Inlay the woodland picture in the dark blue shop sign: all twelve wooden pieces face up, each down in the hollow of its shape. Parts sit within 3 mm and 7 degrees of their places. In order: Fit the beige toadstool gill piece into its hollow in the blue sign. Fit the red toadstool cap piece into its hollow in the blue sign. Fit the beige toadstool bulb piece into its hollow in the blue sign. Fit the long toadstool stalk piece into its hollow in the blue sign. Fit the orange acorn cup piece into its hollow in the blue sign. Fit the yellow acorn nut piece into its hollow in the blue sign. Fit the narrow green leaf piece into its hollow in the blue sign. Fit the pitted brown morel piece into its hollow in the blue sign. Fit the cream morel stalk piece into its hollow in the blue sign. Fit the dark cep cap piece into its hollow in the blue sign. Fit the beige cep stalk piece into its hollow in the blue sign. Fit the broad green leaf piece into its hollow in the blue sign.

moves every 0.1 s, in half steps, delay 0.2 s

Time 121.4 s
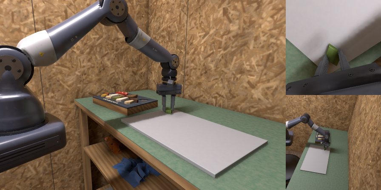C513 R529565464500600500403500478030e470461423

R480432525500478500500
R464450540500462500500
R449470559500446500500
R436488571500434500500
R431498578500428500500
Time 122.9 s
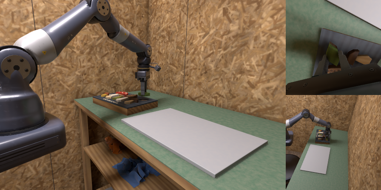C513 R499554499499600500477500403030e453458439

hold
hold
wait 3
R503500497
hold
R500498497
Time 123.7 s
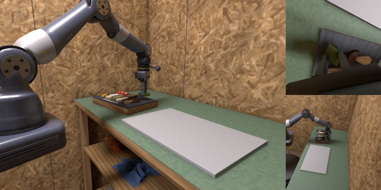C513 R499554499500600500477500403030e453458439

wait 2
R497504500
R496510502500498500500
R497518500
R498522499
R500522497
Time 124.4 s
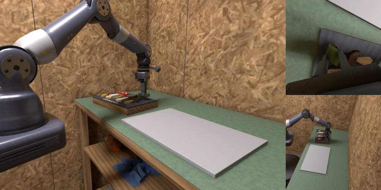C513 R499555499500600500478500403030e453459440

R500516500
R500512500
R498508499
R500504497
hold
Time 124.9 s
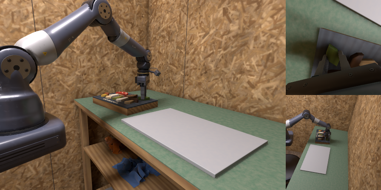C513 R499561499500600500478500403030e454461441

hold
R500500497500500500510
R500500497500500500508
hold
hold
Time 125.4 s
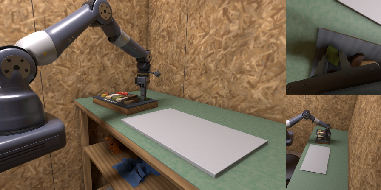C513 R499561499499600500478500403038e454461441

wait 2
R500494500
R500486500
R498468499
R494450498500500500540
R484436497500500500540
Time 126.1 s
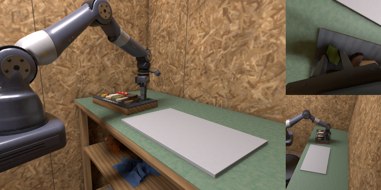C513 R499558499500600501478500403038e453459440

R471426497500500500540
R459424497500500500540
R451424496500500500540
R449424496500500500540
R446424497499500502532
